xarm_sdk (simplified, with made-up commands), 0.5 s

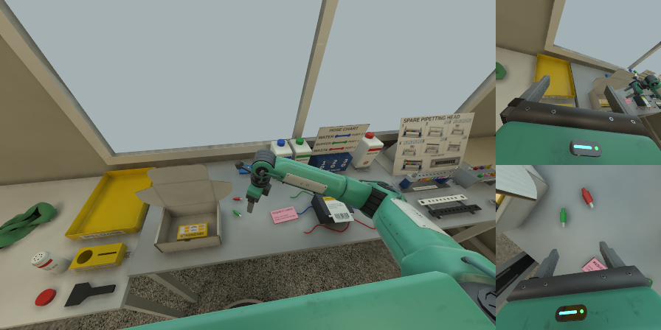R 504 -90 93, -1 12 -99, 84 -53 -7, 82. L 338 590 353, 86 -37 -34, -28 -91 31, 110. Base. Head -8 44. Camera 134 -10 662, 71 -10 -70, -14 -99 0
right.set_servo_cartesian([504.2, -89.9, 93.2, -175.9, -5.6, 57.5])
right.set_gripper_position(637)
left.set_servo_cartesian([338.2, 589.9, 352.8, 137.9, -62.9, 22.0])
left.set_gripper_position(850)
base.move(0.0, 0.0, 0.0)
head.move(-8.0, 44.0)

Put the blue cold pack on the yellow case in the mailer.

right.set_servo_cartesian([634.7, -110.3, 62.8, -179.7, 0.2, 9.5])
right.set_gripper_position(673)
left.set_servo_cartesian([338.7, 590.4, 352.3, 138.0, -62.9, 21.9])
